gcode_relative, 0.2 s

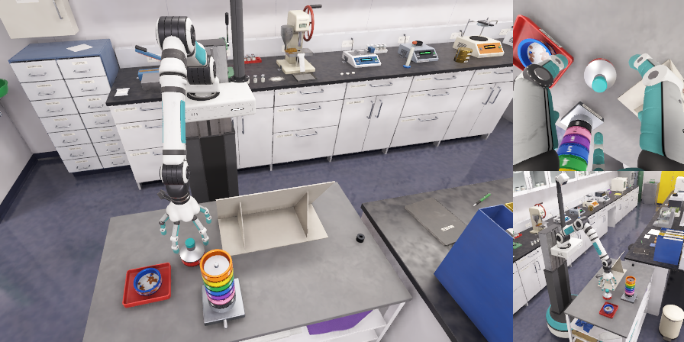R 614 -133 155, 4 -1 -100, 20 98 0, 146, tips 0 -81 147, 77 -25 147, 48 65 147, -47 65 147, -77 -25 147. Base. Camera 1287 -45 943, -75 17 -64, 23 97 -1

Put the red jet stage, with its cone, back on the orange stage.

G91 G1 X-1.8 Y0.0 Z-18.7 A-0.2 B0.1 C-0.3 S146.2
